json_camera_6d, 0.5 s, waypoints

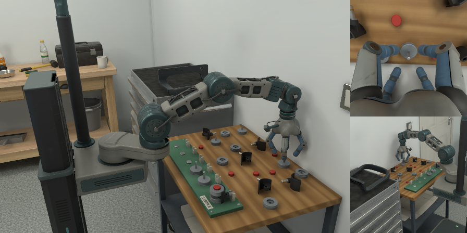R 459 146 1276, 9 91 41, 40 -41 82, 62, tips 0 -40 157, 40 0 157, 0 40 157, -40 0 157. Base. Camera 714, -3 -92 -39
{"arm": {"position": [0.459, 0.146, 1.276], "rotation": [-0.913, -0.085, 0.398, 0.396, -0.410, 0.822], "gripper": 0.062, "thumb": [0.000, -0.040, 0.157], "index": [0.040, 0.000, 0.157], "middle": [0.000, 0.040, 0.157], "ring": [-0.040, 0.000, 0.157]}, "base": [0.000, 0.000, 0.000]}

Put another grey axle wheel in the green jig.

{"arm": {"position": [0.462, 0.192, 1.296], "rotation": [-0.914, -0.084, 0.398, 0.396, -0.410, 0.822], "gripper": 0.062, "thumb": [0.000, -0.040, 0.157], "index": [0.040, 0.000, 0.157], "middle": [0.000, 0.041, 0.157], "ring": [-0.040, 0.000, 0.157]}, "base": [0.000, 0.000, 0.000]}
